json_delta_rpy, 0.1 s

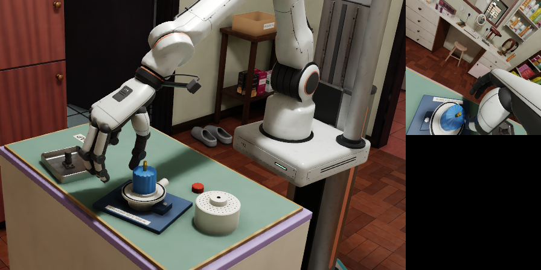R 710 94 110, 0 -1 -100, 100 -3 0, 57, tips 18 29 176, 34 108 178, 9 108 178, -14 57 94, -30 56 85. Base. Camera 1232 981 671, -59 -69 -42, -78 62 8

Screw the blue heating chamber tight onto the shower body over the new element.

{"arm": {"position": {"x": -13.3, "y": 3.8, "z": -1.0}, "rotation": {"roll": -0.1, "pitch": 0.4, "yaw": 3.5}, "grip": 0.48, "thumb": {"thumb_x": 0.7, "thumb_y": -0.9, "thumb_z": 0.0}}}
